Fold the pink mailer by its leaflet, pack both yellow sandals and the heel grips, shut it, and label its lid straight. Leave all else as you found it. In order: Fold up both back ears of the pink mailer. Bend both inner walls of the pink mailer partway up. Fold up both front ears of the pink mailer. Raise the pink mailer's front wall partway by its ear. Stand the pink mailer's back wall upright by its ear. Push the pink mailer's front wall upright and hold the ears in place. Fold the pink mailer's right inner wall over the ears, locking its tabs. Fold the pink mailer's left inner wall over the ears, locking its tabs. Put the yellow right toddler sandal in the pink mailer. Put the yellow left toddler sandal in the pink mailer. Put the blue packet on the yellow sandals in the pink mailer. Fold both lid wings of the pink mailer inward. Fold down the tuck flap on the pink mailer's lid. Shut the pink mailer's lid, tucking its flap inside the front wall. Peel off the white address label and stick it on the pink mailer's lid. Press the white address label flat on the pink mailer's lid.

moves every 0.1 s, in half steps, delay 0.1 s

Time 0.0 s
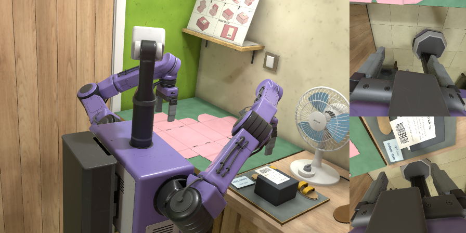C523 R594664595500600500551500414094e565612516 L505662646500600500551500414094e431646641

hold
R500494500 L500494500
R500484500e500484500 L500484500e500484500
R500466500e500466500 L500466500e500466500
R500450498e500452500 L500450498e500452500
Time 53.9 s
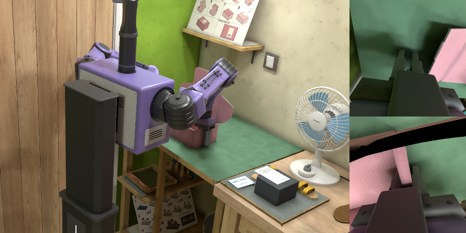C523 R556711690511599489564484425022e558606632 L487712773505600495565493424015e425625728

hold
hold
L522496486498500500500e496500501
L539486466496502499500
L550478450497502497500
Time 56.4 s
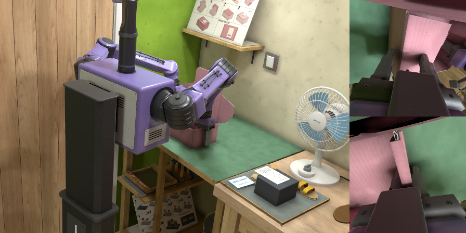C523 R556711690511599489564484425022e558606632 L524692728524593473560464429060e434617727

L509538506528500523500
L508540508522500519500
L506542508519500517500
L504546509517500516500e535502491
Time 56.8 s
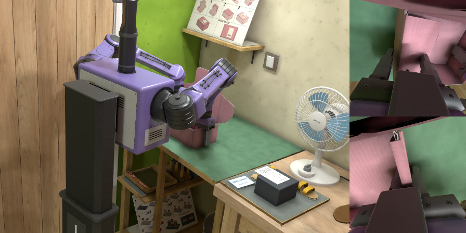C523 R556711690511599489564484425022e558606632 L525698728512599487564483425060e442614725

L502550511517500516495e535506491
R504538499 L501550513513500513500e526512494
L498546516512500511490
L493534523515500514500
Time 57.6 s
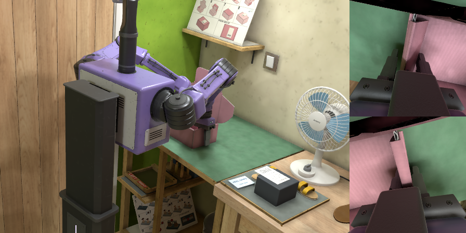C523 R556711690511599489564484425022e557606632 L521708732493599510564512424027e453613721

L498514516506500508490
L501522513503500505500
L504530509
L504540509
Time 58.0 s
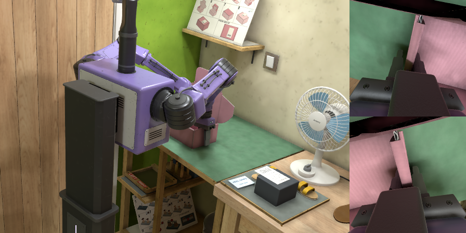C523 R556711690511599489564484425022e558606632 L520709733491599512564515425022e454613721

L505544507
R506538499 L505540507501500504506
L505542507e511522498
hold
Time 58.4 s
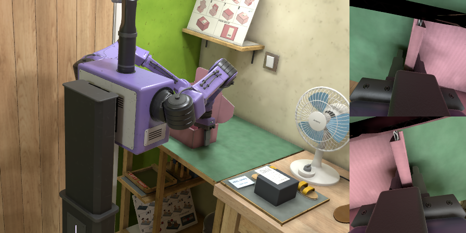C523 R556711690511599489564484425022e558607632 L520711733491599513564516425023e455615721

L505538507
hold
hold
R509522498496500499514 L505518507501502504514
R509500498496500501517 L505498505502502502517
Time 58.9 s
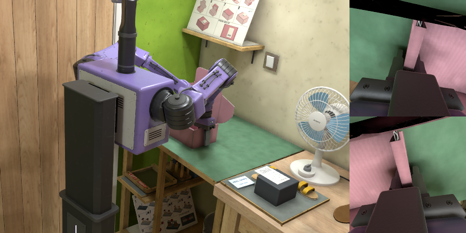C523 R556711690511599489564484425026e558607632 L520711733491599512564516425023e455615721

R508464500503500505500 L505460505497500497500
R508422502512500509505e527440455 L504420501488500491504e455462510
R500380500518500512500e533424436 L501378496483500486500e438452513
R494362492518502512519e530422429 L495360493483504486504e437452508
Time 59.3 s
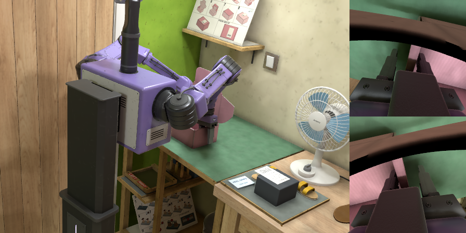C523 R558703691507599492564489424044e562597625 L522702734493599508564510424043e448609722

R497370469512518509500 L490366498486520489500e439458505
R507396442508540502517 L486386507488542489500e441470505
R532432413503562497500 L482406514492562492500e441488507
R554460395500576492500 L476416515495576493500
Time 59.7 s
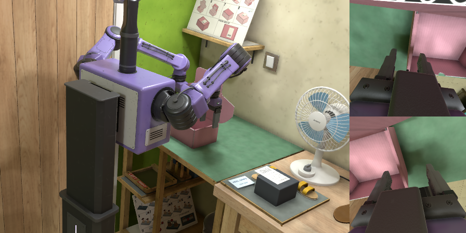C523 R558680683503600500552498414080e563581609 L519678734502600500551499414047e436602723

R584486392498582491500 L472422514497584493500
R605502399496582489500 L472422514498586491500
R620514406496580491500e503484460 L481428522497586493500e470506504
R625518411496578489500e509494467 L491434531497586493500e489510504
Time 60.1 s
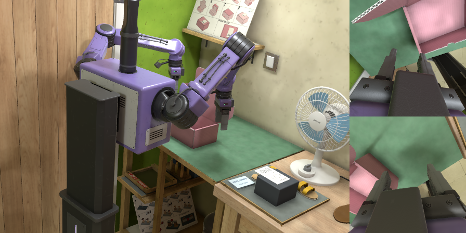C523 R574677664508600497503497400080e562573598 L514663737507600496499496400047e428602724

R625520411496578489500e512500474 L510446545497584493500e520514504
R625520409496578489500e512502484 L530454556497584493500
R626518407496578489500e515508489 L547462566497584493500
R623518411496578489500e518514494 L556466570497578493500
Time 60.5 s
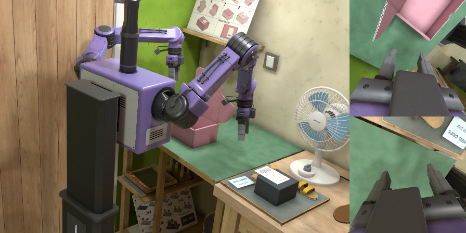C523 R597681648511599490454496411080e565574593 L516652746507599490446496416047e436605724

R613516419496572489500e519518498 L557480564499552494500
R596514429498562489500 L554492549501524496500
R565508449498542491500 L535500528
R534504469499524496500 L516500512
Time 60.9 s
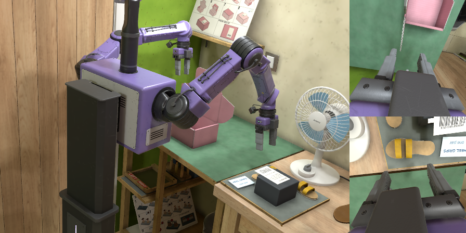C523 R617683634511598484421499439080e568577593 L527649757507599486423497436047e453607720

R511500486
hold
hold
hold
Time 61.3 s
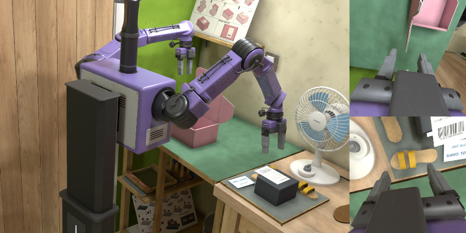C523 R619683631511598483417500445080e569577593 L527649758507599487423497436047e454607719

hold
R500500500 L500500500
L500500500
R498498500 L498500500
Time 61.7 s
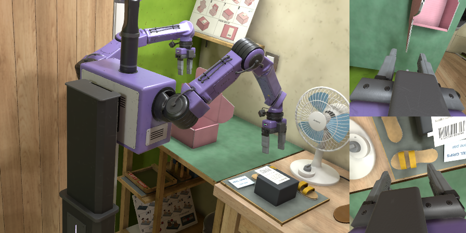C523 R620684631511598483417500445080e569577593 L528649758507599488424497436047e454607719

R496496499
R496498499
L500500500
hold
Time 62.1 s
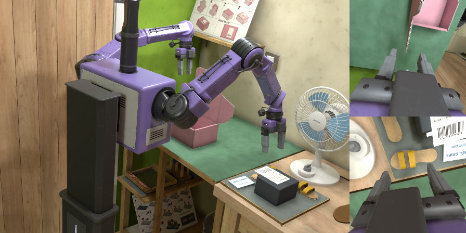C523 R619683631511598483417500445080e568577593 L527649758507599488424497436047e454607719

hold
R507554497500502500500
R512604494500504498500e535556535
R512618492e539564536
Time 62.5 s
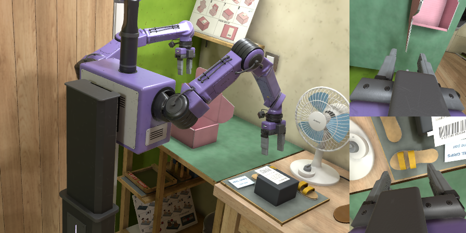C523 R620688631511598483416500445080e569578594 L527649758507599488424498436047e454607719

R510596494500502500500
R505564495
R499540494500500500460
R498518498500500498460
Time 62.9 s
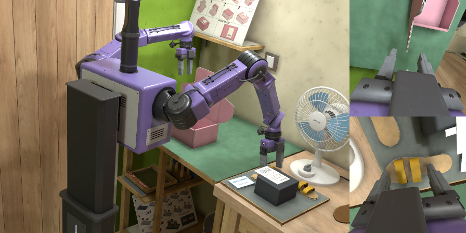C523 R621705630510598482416499446078e575589600 L528649758507599488424497436047e454607720

R500508500500500498460
R500504500502500500490
R500496500502500500490
R497452503500500498490
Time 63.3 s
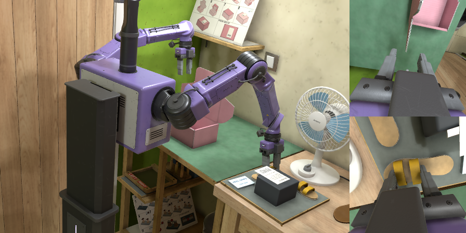C523 R621706630511598482416499446050e576590600 L527649758507599488424498436047e454607720

R496398507500500498500e470440469
R494358507e461426454
R493358503e462434450
R496404499
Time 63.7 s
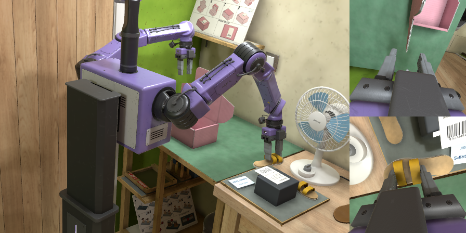C523 R620685631512598483416501446050e569578593 L527649758507599487424497436047e454607719

R502456498
hold
L504502501
hold
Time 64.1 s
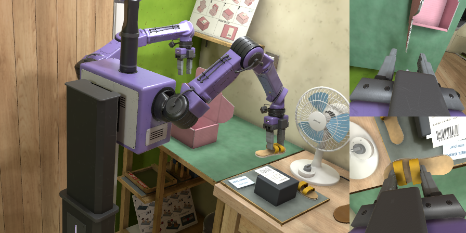C523 R621680631511598483416500446050e568576591 L528649758507599487424497436047e454607719

R489496504500496500500
R456494533500470500500 L496498499
R418490565500440500500e472476508
R390488588500420500500e467474509
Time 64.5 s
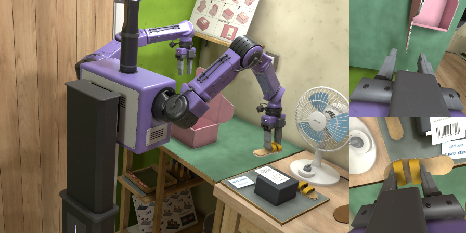C523 R614679636514598485426500432050e565573592 L528649758507599488424497436047e454607719

R382486594500416500500e469478509
R380488594500416500500e475484513
R383488592500416502500e480490516
R383488592500414502500e483496519
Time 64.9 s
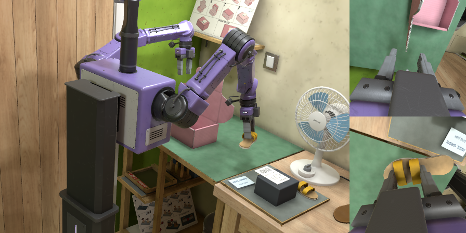C523 R592676654521598494473500404050e559570595 L527649758507599487424497436047e454607720

R383488592500414502500e489500522 L502500498
R380488594500416500500e491506529 L502500500
R382490596502420502500 L500500502
R394492607502434502500
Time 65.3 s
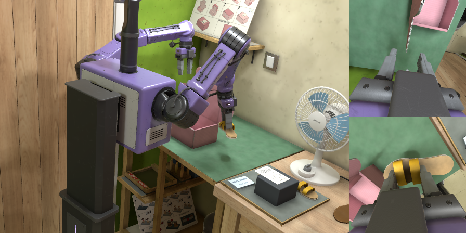C523 R569674671521598505527499404050e557571601 L528649758507599488424497436047e454607719

R408496618502450502500e485534575
R421500630500464500500e480544588 L500500500
R429502634502472500500e475554593
R432502636502476500500e465562592
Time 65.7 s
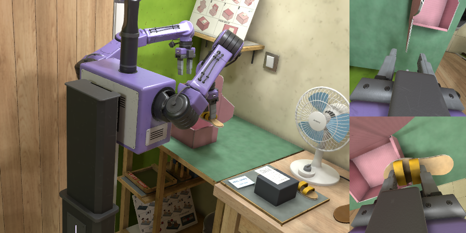C523 R553674694518598510552499415050e553578616 L528649758507599488424498436047e454607719

R433506632502478500500e459572591
R442530620502482500500
R455560600502484500500
R477600567
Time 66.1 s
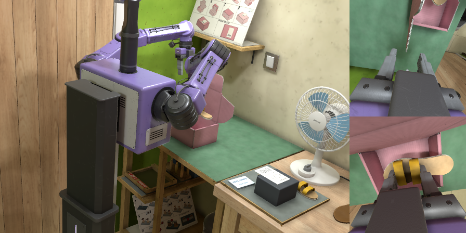C523 R543677714517598512562499422050e547589629 L527649758507599488424498436047e454607719

R496626534504496501500
R509626512e499578531
R513610505e505574522
R513580505e507564516
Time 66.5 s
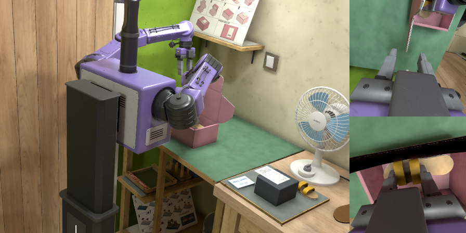C523 R541699721516598513565500424050e543605639 L527649758507599488424498436047e454607719

R509558504e508552508
R507532504e507532504
R504516501
hold
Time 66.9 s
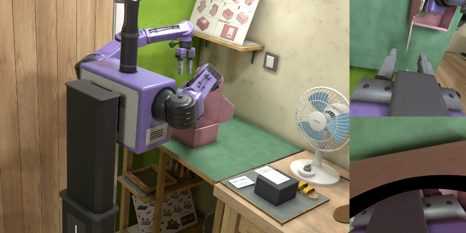C523 R543709722516598514565500424050e544615641 L527649758507599488424498436047e454607719

R502506498500500500517
hold
hold
R502500498
